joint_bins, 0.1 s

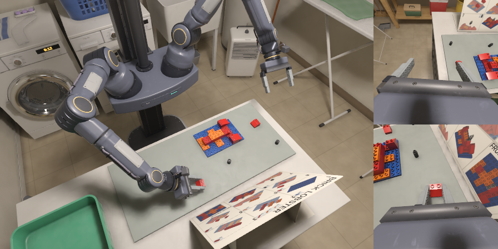R joints 20 69 24 71 13 37 81, 625 -61 882, 20 74 -64, 97 -25 0, 30. L joints 27 20 -25 113 85 39 46, 458 450 1003, 75 -14 -64, -18 -98 0, 110. Torso joints 579. Base. Camera 909 -254 1748, -52 27 -81, 49 87 -2

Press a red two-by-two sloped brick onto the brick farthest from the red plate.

128 126 128 129 128 128 129 0 128 128 128 128 128 128 128 255 128 128 128 128
